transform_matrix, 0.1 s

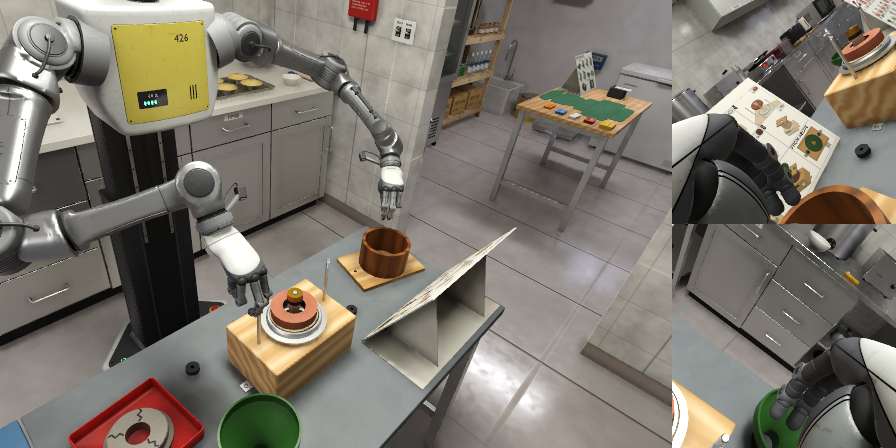R 609 -137 282, 0 0 -100, 100 2 0, 37, tips 14 24 134, 26 77 135, 7 78 135, -11 44 71. L 501 459 179, 25 -22 -94, -69 64 -33, 15, tips 16 -36 132, 25 -66 134, 7 -68 134, -11 -43 70. Base. Camera 1096 -489 865, -53 64 -56, 72 68 10
right matrix: -0.021 1.000 -0.002 0.609 1.000 0.021 -0.001 -0.137 -0.001 -0.003 -1.000 0.282; gripper: 0.037; thumb: 0.014 0.024 0.134; index: 0.026 0.077 0.135; middle: 0.007 0.078 0.135; ring: -0.011 0.044 0.071
left matrix: -0.681 -0.690 0.245 0.501 -0.732 0.644 -0.221 0.459 -0.006 -0.330 -0.944 0.179; gripper: 0.015; thumb: 0.016 -0.036 0.132; index: 0.025 -0.066 0.134; middle: 0.007 -0.068 0.134; ring: -0.011 -0.043 0.070
base: 0.000 0.000 0.000

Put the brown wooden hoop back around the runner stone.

right matrix: -0.117 0.993 -0.003 0.613 0.993 0.117 -0.003 -0.192 -0.002 -0.003 -1.000 0.269; gripper: 0.038
left matrix: -0.700 -0.665 0.258 0.486 -0.714 0.651 -0.257 0.486 0.003 -0.365 -0.931 0.156; gripper: 0.025; thumb: 0.015 -0.030 0.134; index: 0.026 -0.072 0.136; middle: 0.006 -0.071 0.135; ring: -0.010 -0.043 0.072
